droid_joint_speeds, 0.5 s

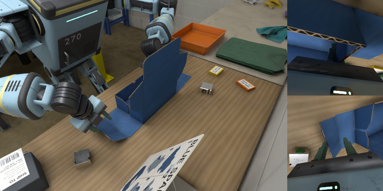R joints 109 55 -87 94 -77 71 -144, 535 -260 68, 1 39 -92, 2 92 39, 51. L joints 112 29 -102 102 -124 72 -98, 564 109 18, 42 0 -91, -1 100 0, 3. Torso joints 389. Base. Camera 937 -479 595, -49 55 -68, 77 64 -4

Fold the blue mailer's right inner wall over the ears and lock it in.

[-0.18, 0.02, 0.11, -0.07, 0.24, -0.18, -0.21, 0.69, 0.00, 0.00, 0.00, -0.01, 0.00, 0.00, -0.01, 1.00, -0.001, 0.000, 0.000, 0.000]
